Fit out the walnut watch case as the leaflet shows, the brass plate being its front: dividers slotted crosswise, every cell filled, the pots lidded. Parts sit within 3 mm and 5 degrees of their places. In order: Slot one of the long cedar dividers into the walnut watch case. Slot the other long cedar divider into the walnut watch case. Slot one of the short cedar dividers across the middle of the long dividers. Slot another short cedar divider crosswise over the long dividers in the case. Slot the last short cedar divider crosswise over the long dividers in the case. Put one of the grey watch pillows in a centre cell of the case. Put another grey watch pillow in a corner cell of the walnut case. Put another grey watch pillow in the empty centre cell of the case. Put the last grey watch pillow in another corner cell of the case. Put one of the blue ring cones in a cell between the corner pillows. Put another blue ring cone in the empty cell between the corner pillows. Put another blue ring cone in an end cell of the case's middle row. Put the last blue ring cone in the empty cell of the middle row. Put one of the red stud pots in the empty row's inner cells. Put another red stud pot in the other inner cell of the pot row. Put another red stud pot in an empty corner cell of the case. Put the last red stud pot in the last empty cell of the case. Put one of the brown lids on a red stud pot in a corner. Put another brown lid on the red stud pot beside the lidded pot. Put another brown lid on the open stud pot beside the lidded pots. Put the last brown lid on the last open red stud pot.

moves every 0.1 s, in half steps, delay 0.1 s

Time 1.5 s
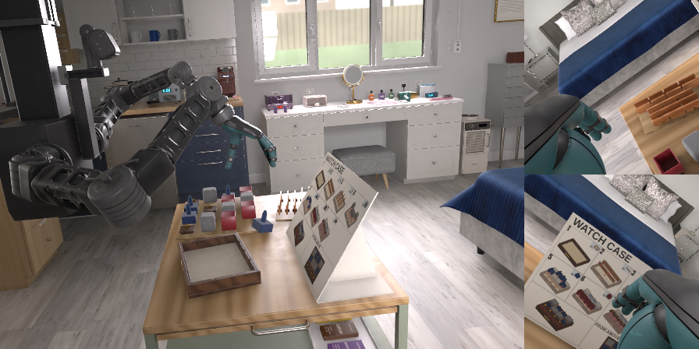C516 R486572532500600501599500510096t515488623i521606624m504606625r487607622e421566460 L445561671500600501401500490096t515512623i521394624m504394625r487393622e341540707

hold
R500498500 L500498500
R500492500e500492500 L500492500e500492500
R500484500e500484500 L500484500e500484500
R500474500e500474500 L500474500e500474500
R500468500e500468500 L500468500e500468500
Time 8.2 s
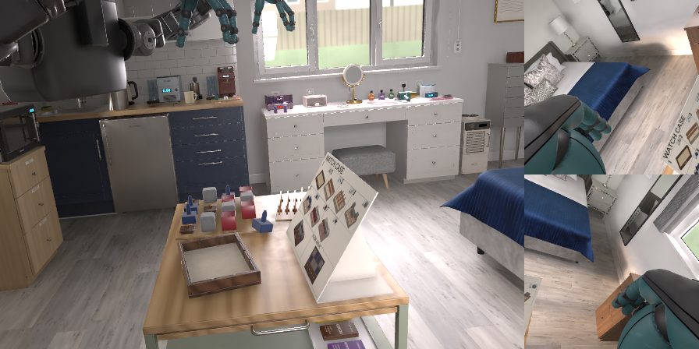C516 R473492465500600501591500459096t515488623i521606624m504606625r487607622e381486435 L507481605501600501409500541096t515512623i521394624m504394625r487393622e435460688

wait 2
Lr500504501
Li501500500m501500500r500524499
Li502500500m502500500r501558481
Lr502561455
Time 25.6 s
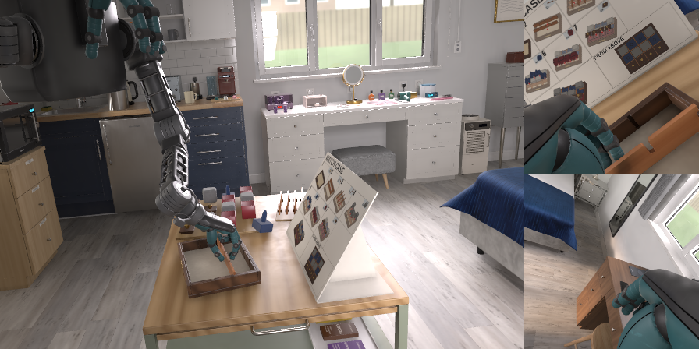C516 R452495404500600501591500459096t515488623i521606624m504606625r487607622e350487426 L465636528508599507404510475014t515468624i524439626m506439626r490460565e420558601

L500458500
L504432511500502500500e518502538
L514414529499506503500
L530424559499510503500
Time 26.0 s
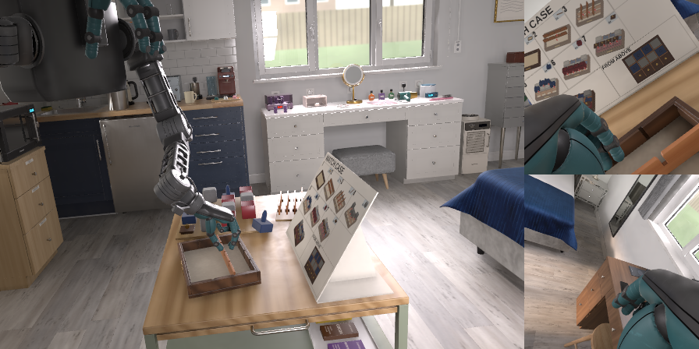C516 R452495404500600501591500459096t515488623i521606624m504606625r487607622e350487426 L465627529508599507404509475014t515468624i524439626m506439626r490460566e421559605

L545454583499510503500
L554484600501508502500e527490604
L559498604500508500500e527482604
L560500606498508501500e524476603
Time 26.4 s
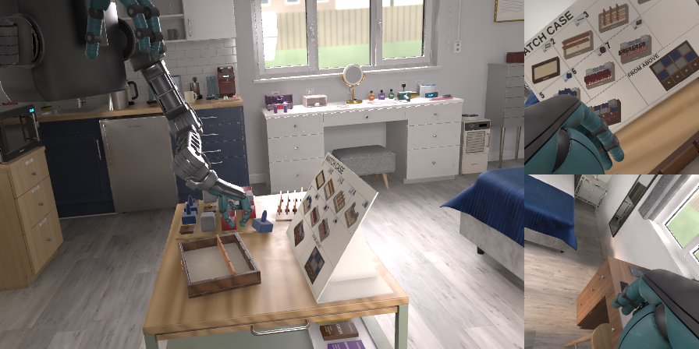C516 R452495404500600501591500459096t515488623i521606624m504606625r487607622e350487426 L475618546507600505402508482014t515468624i524439626m506439626r490460566e427558624

L558504607499506503500e518472600
L558504607499506503500e515466594
L559502604498508501500e513460591
L559502604498508501500e511456587
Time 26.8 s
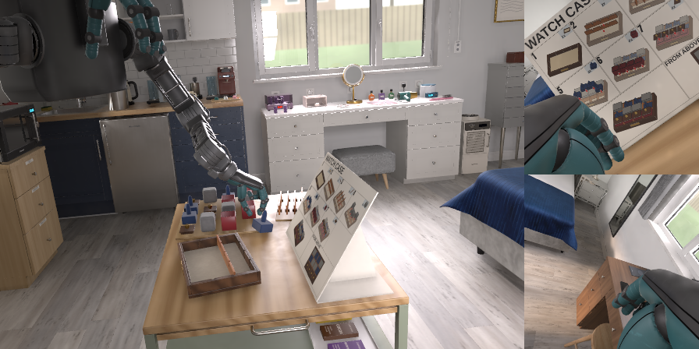C516 R452495404500600501591500459096t515488623i521606624m504606625r487607622e350487426 L487618567506600504401507487014t515468624i524439626m506439626r490460566e431553644

L560504606498508501500e513452582
L560502606498506501500
L558502607501508502500
L557502605499508503500
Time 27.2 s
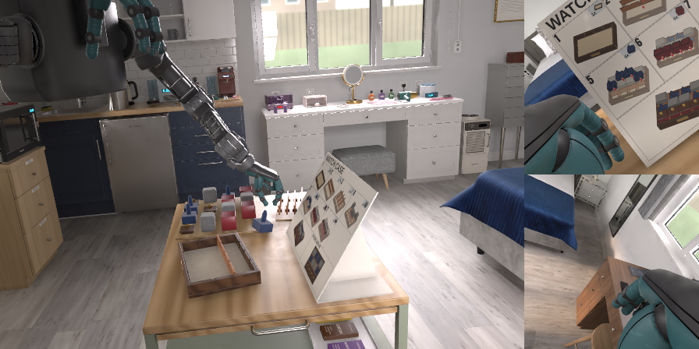C516 R452495404500600501591500459096t515488623i521606624m504606625r487607622e350487426 L499617588506600503401506492014t515468624i524439626m506439626r490460566e434543661

L559502604498508501500
L560502606498506501500e509444550
L560504606500506500500e511446542
L560502606498506501500
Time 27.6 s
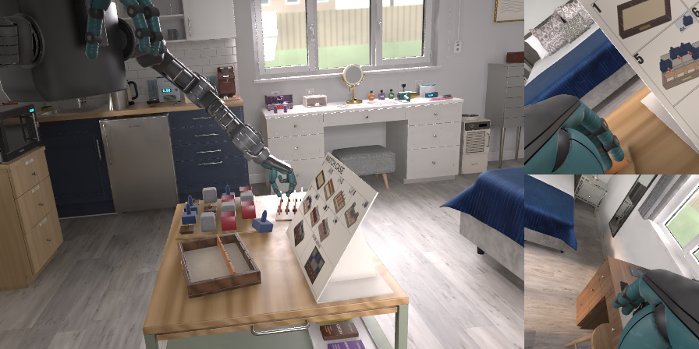C516 R452495404500600501591500459096t515488623i521606624m504606625r487607622e350487426 L511617609505600502400505498014t515468624i524439626m506439626r490460566e435532672

L560502606498508501500
L557508601498508501500
L550522589500508500500
L536536562500506500500
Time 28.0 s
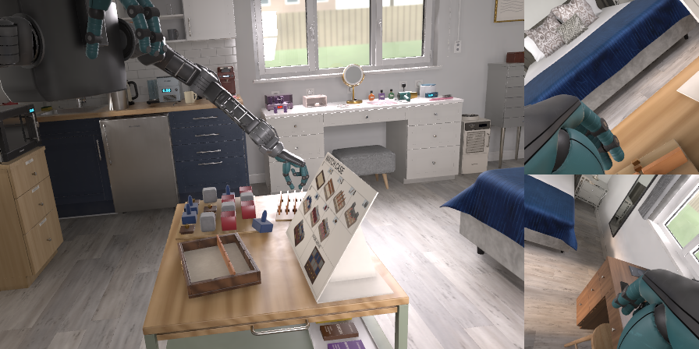C516 R452495404500600501591500459096t515488623i521606624m504606625r487607622e350487426 L523618630505600500400505503014t515468624i524439626m506439626r490460566e437523678

L521544534500506500500
L507538512
L501522502
L500506500500500500500
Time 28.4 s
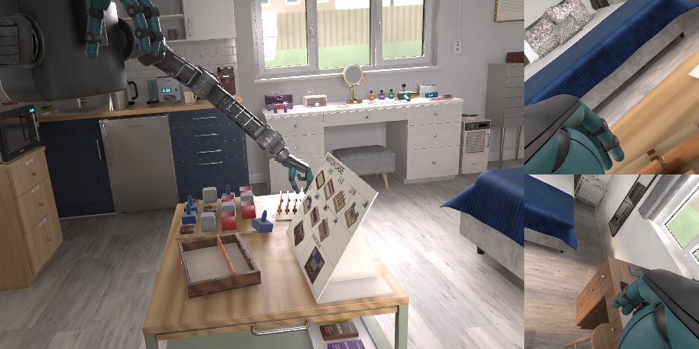C516 R452495404500600501591500459096t515488623i521606624m504606625r487607622e350487426 L527626637504600500400504506014t515468624i524439626m506439626r490460566e438526676

hold
hold
L502512499
L502524499
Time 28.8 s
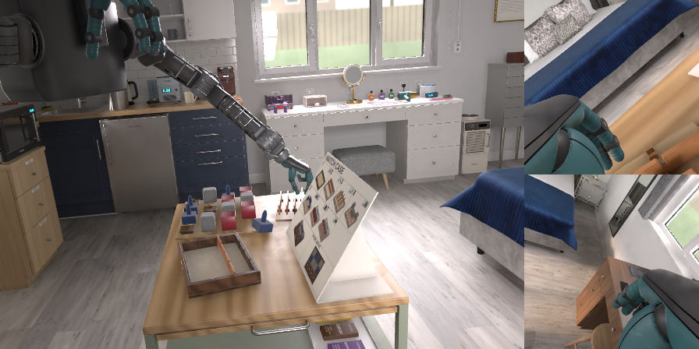C516 R452495404500600501591500459096t515488623i521606624m504606625r487607622e350487426 L527626637504600500400504506014t515468624i524439626m506439626r490460566e438526675

L501532497
L502530499
L502528499
L500526500
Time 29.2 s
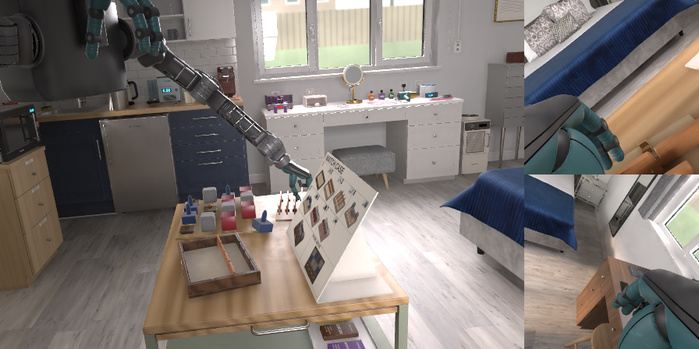C516 R452495404500600501591500459096t515488623i521606624m504606625r487607622e350487426 L527632637504600500400504506014t515468624i524439626m506439626r490460566e438530672

hold
L500506500
hold
hold
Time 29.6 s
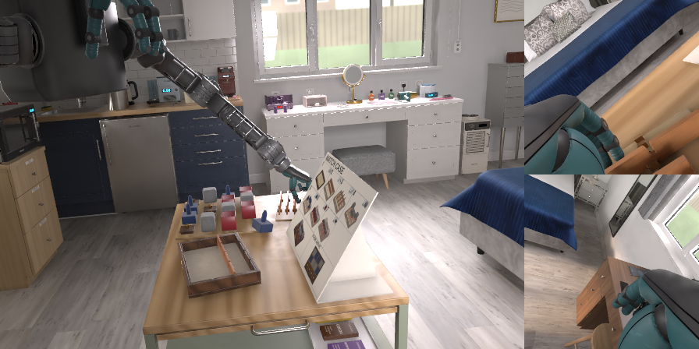C516 R452495404500600501591500459096t515488623i521606624m504606625r487607622e350487426 L527635637504600500400504506014t515468624i524439626m506439626r490460566e438532670

hold
Lt500495500i500506500m500506500
hold
Li500506500m500506500
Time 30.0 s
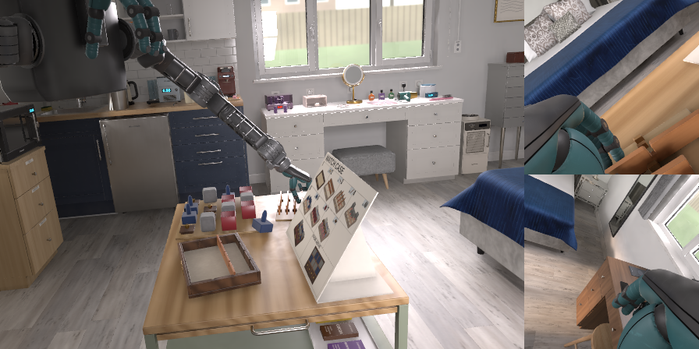C516 R452495404500600501591500459096t515488623i521606624m504606625r487607622e350487426 L527635636504600500400504506009t516466624i524441626m506441626r490460566e438532670

Lt499496500i500506500m500506500
Lt499496500i500506500
Lt500496499i499502499m500502499
Lt501491497i498503498m499503497r500500498
